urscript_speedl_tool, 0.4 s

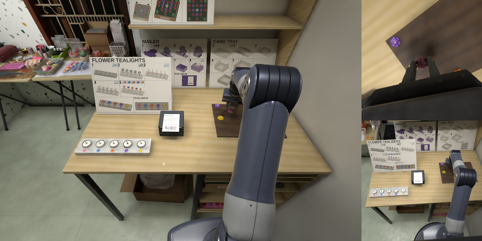R 261 559 643, 7 97 23, 96 -1 -29, 30. Base. Head -6 45. Camera 632, 0 71 71, 100 0 0

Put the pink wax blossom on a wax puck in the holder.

speedl(in_tool([-0.041, -0.115, -0.136, 0.05, 0.00, -0.22]), a=5)
rq_move(191)
set_base([0.000, 0.000, 0.000])
set_head([0.00, 0.00])
